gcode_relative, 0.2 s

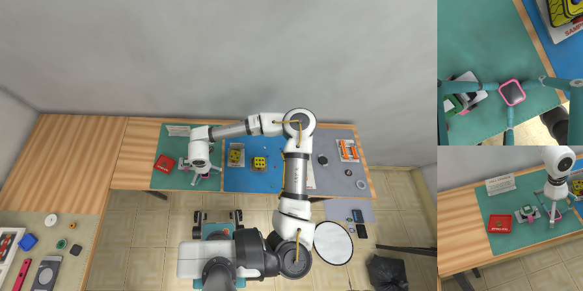R 381 63 -9, 0 0 -100, -90 -44 0, 50, tips 0 -31 173, 27 16 174, -27 16 173. Camera 138 -6 911, 40 -1 -92, -3 -100 0

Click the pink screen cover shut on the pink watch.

G91 G1 X-0.1 Y0.1 Z2.1 A0.0 B0.0 C0.0 S35.2
